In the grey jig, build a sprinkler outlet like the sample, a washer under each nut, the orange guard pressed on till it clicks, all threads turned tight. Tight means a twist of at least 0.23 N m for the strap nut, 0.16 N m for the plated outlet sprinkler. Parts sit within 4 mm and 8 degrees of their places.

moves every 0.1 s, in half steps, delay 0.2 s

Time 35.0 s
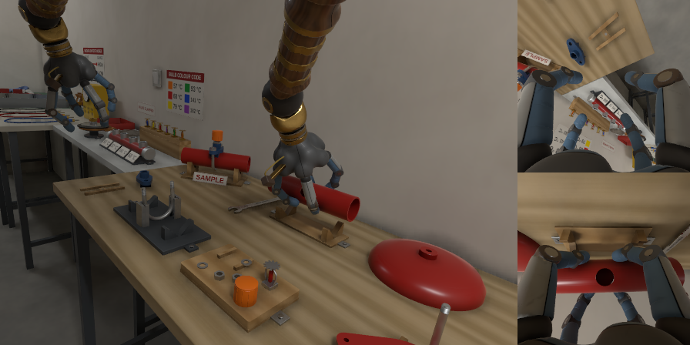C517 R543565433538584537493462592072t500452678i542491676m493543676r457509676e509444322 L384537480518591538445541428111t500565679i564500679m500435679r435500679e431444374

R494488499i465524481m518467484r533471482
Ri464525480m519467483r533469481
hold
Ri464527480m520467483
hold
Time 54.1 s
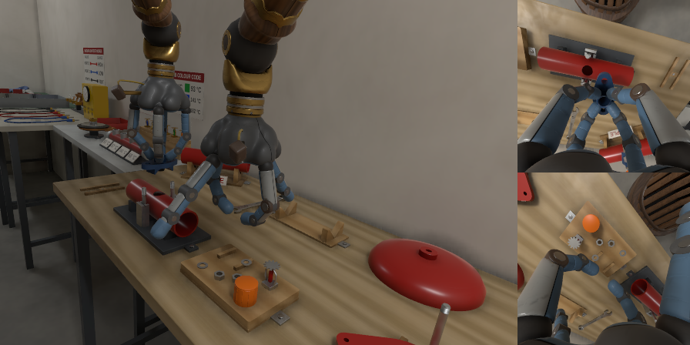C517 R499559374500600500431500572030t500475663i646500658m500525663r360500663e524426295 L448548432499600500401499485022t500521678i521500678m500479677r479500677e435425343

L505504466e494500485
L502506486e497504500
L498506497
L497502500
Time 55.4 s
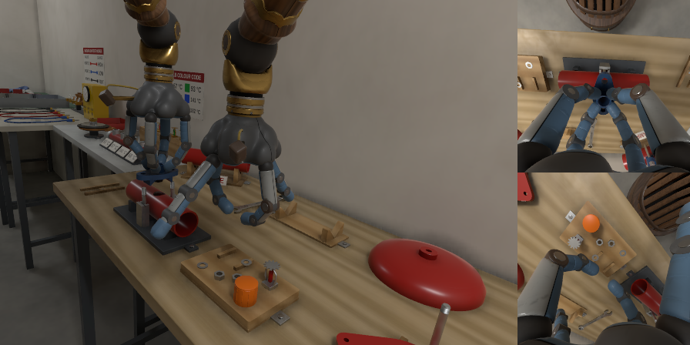C517 R499559374500600500431500572030t500475663i646500658m500525663r360500663e524426295 L451551420500600500400500497022t500521678i521500678m500479677r479500677e431425334

L497506500502500499500
L497504500m502519489r520500489
L498504501
L500504503
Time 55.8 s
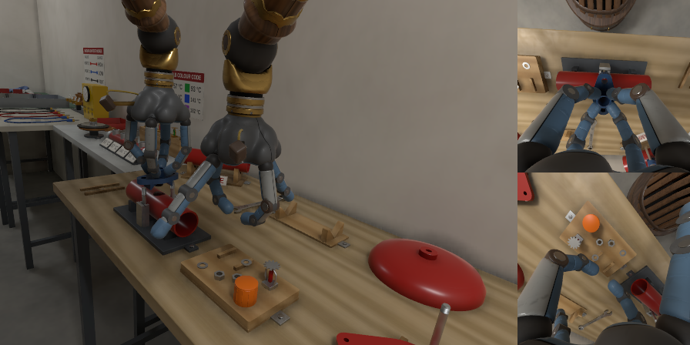C517 R499559374500600500431500572030t500475663i646500658m500525663r360500663e524426295 L451554420500600500400500497022t500521678i521500678m500479677r479500677e431427334

L500502503
L497504502
L496506501
L496508501
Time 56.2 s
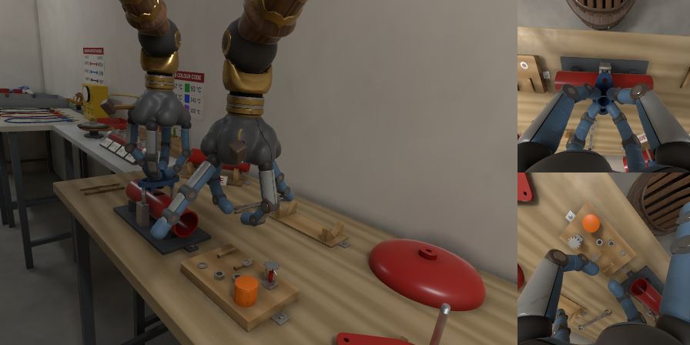C517 R499559374500600500431500572030t500475663i646500658m500525663r360500663e524426295 L451555420500600501400500497022t500521678i521500678m501479677r479500677e430428335

L497508500
L497508500
L497506500
L497506500
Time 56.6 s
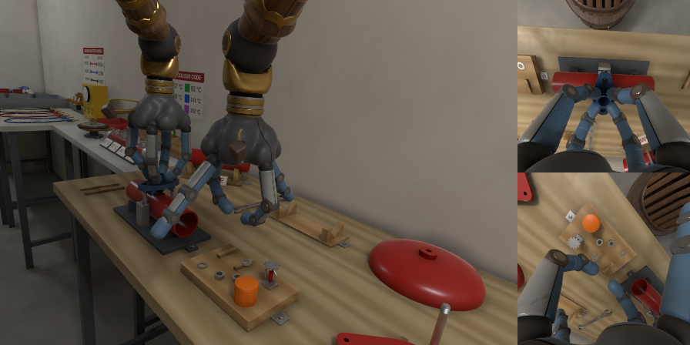C517 R499559374500600500431500572030t500475663i646500658m500525663r360500663e524426295 L451557421500600501400500497022t500521678i521500678m501479677r479500677e430429336

L497506500e505504514
L497508500e504504512
L497508500e502506509
L496506498e502506509
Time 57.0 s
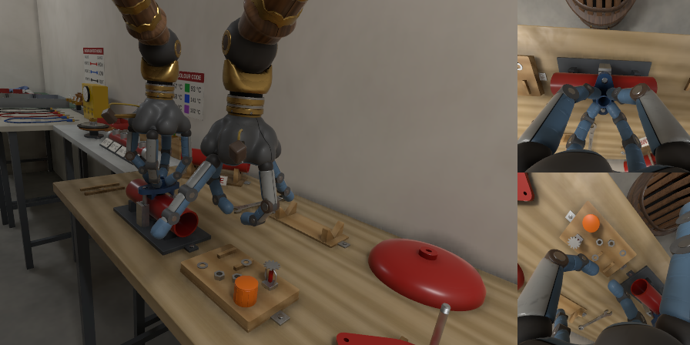C517 R499559374500600500431500572030t500475663i646500658m500525663r360500663e524426295 L451560421500600501400500497022t500521678i521500678m501479677r479500677e430430337

L494506499
hold
L497496500
hold
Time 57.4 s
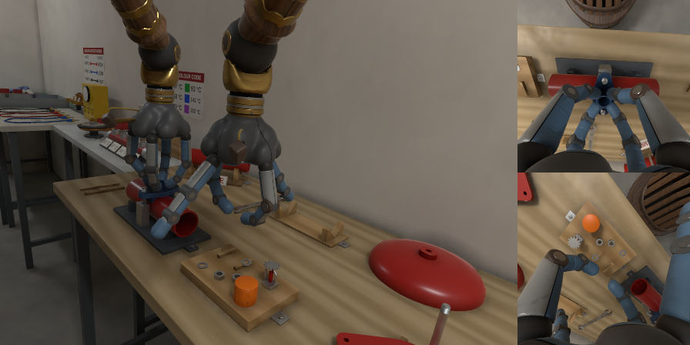C517 R499559374500600500431500572030t500475663i646500658m500525663r360500663e524426295 L451562421500600501400500497022t500521678i521500678m501479677r479500677e430431337

hold
hold
hold
Lt500488494i480499489r519501489
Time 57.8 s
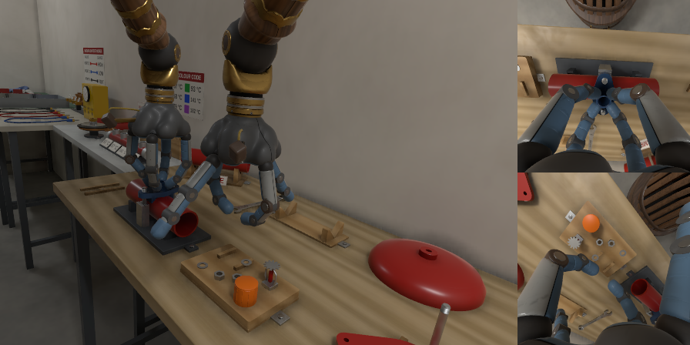C517 R499559374500600500431500572030t500475663i646500658m500525663r360500663e524426295 L451561421500600501400500497022t500521678i521500678m501479677r479500677e430431337

L496500501t500490495i483499491m501517491r517501491
Lt500496498i492500497m501507497r507500497
L496498501500502500500t500500499i501500500m500499500r500499500
Lt500501500m500499500r499500500
Lt500501499i501500499m500499499r498500499
L497482500500498500500t500502500i501500500m500498500r498500500
L497458500t500505500i505500500m500496500r495500500
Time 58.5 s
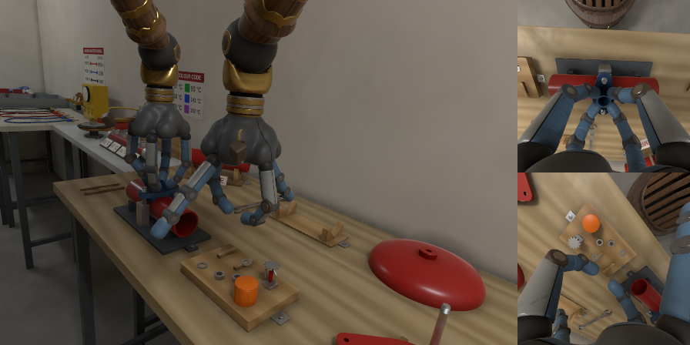C517 R499559374500600500431500572030t500475663i646500658m500525663r360500663e524426295 L451561421500600501400500498026t500523678i523500679m501477678r478500678e430431337

L497440500t500511501i512500500m500489501r489500501
L497436500t500511501i512500500m499488501r488500501e513460490
L496448501t500508501
L497468500t500504500m499495500
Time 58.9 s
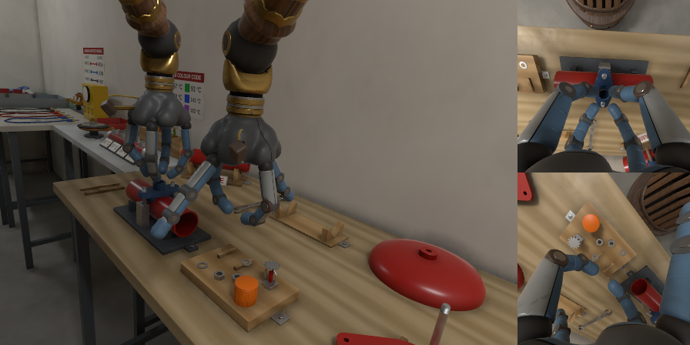C517 R499559374500600500431500572030t500475663i646500658m500525663r360500663e524426295 L451553421500600501400500497037t500529678i528500678m501473678r473500678e431427334

L497486500r498500500
L498494501m500499500
L497496502r499500500
hold
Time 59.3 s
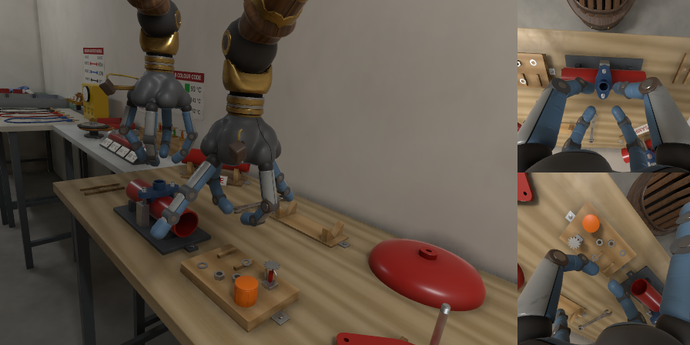C517 R499559374500600500431500572030t500475663i646500658m500525663r360500663e524426295 L451546421500600501400500497054t500537679i536500678m500464678r464500678e432422333

Li501500500
hold
Rt500502500m500499500 L494498499t500502500i503500500m500497500r498500500
R504510502500508500500t500502499m500498499r494500495 L478498514t500508500i508500500m500492500r492500500
R511526504500516500500t500506496i496500503m500491494r497500497 L458496534t500513500i513500500m500487500r487500500
R512528506500532500500t500501500i500500499m500499500r495500495 L439492552505500496500t500516500i516500500m500484500r483500500e505516524
